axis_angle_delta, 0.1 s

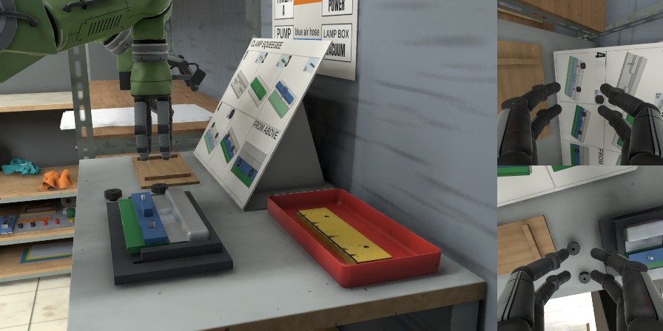R 474 80 957, 0 -1 -100, -25 -97 1, 29, tips 18 -22 146, 18 23 147, -18 23 147, -18 -22 146. L 559 280 1022, 69 12 -71, 72 -9 68, 55, tips 18 35 146, 18 -35 147, -18 -35 146, -18 35 147. Base. Camera 330 -816 1155, 32 91 -25, 94 -33 -2

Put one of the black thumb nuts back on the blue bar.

right position: 0.4 1.4 -2.4; rotation: 0.14 -0.10 0.99 6.1; gripper: 2.9; index: 0.0 0.0 0.0; middle: 0.0 0.0 0.0; ring: 0.0 0.0 0.0
left position: 0.0 0.0 0.0; rotation: -0.35 -0.22 -0.91 0.1; thumb: 0.0 0.0 0.0; middle: 0.0 0.0 0.0; ring: 0.0 0.0 0.0
